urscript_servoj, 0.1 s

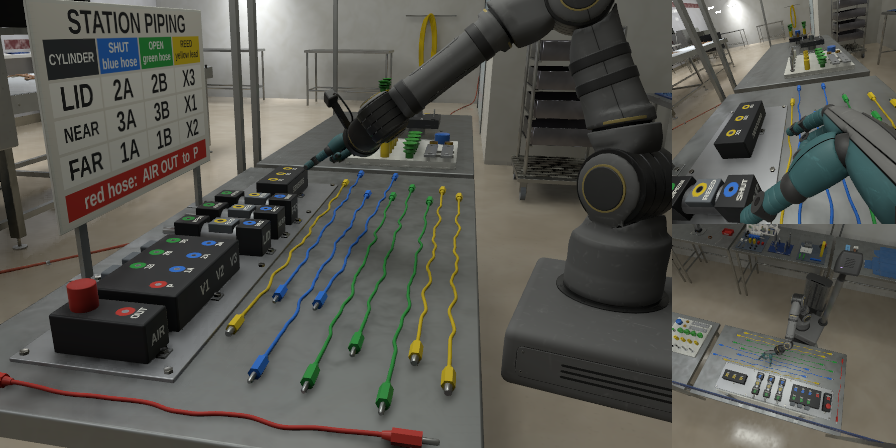R joints 34 17 42 117 83 -49 7, 569 -71 126, 81 2 -58, -1 -100 -5, 61, tips 13 -11 103, 13 89 104, 5 37 63. Torso joints 503. Base. Camera 74 879 357, 42 -85 -31, -90 -44 0
servoj([0.5873, 0.2960, 0.7393, 2.0481, 1.4482, -0.8503, 0.1251])
rq_move(63)
set_thumb([0.013, -0.011, 0.103])
set_index([0.013, 0.089, 0.104])
set_middle([0.005, 0.037, 0.063])
set_torso([0.503])
set_base([0.000, 0.000, 0.0000])

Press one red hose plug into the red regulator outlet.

servoj([0.5877, 0.2947, 0.7395, 2.0492, 1.4486, -0.8498, 0.1256])
rq_move(64)
set_thumb([0.013, -0.010, 0.103])
set_index([0.014, 0.089, 0.104])
set_middle([0.005, 0.036, 0.063])
set_base([-0.008, 0.060, 0.0337])
